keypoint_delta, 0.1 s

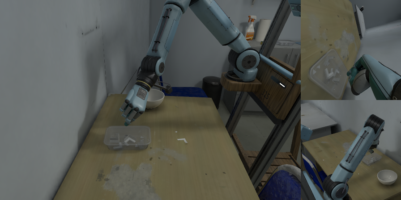R -77 426 650, -55 83 -8, 8 -5 -100, 0, tips 21 45 81, 17 48 125, 6 43 75, -10 40 66, -22 39 60. Camera 524, 1 45 89, 100 -2 0

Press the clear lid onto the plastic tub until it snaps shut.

R488499505523514491524512491t500500500i500499500m500500500r500500500l500500500
